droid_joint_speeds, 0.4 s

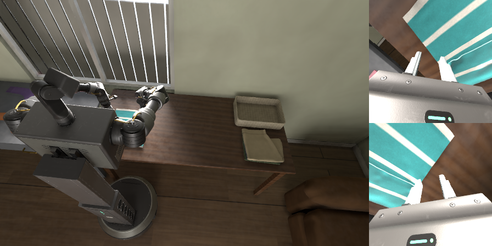R joints 72 11 -117 66 -53 -8 97, 559 -151 102, 8 0 -100, 76 -64 7, 42. L joints 72 11 -118 66 -52 -8 -82, 559 150 102, 9 0 -100, -76 -65 -7, 43. Torso joints 924. Base. Camera -369 -508 1408, 57 3 -82, 10 -99 4

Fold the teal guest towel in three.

[0.00, 0.01, 0.00, 0.01, 0.00, -0.01, 0.00, 0.59, 0.00, 0.00, 0.00, 0.00, 0.00, 0.00, 0.00, 0.60, 0.000, 0.000, 0.000, 0.000]
